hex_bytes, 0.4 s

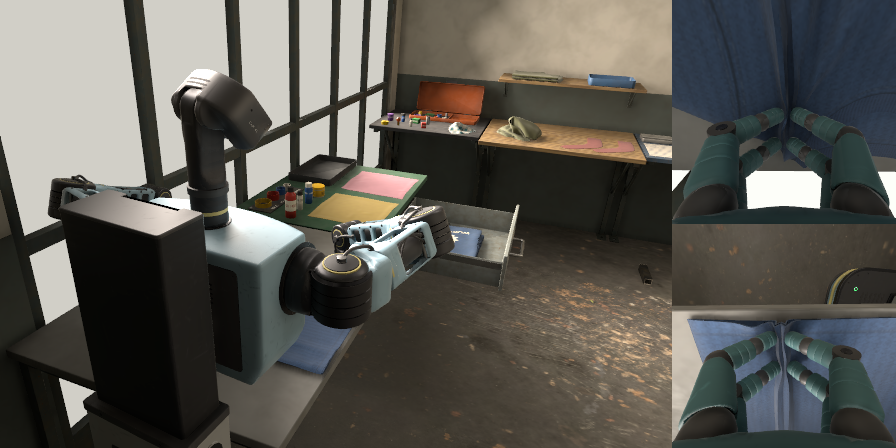R 46 759 1152, 0 100 0, -38 0 -92, 6, tips 18 -14 128, 19 8 126, -19 11 127, -19 -11 127. L -502 759 1377, 0 100 0, -38 0 -93, 5, tips 18 14 127, 19 -8 125, -19 -10 126, -19 10 126. Base. Camera 1512, 1 40 91, 100 -3 0

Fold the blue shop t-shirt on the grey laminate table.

806837802800800800BB48007868268008D083A8008D584280073584380583F803800800800B7180087E82980073984280073A83B8008C183A800800800
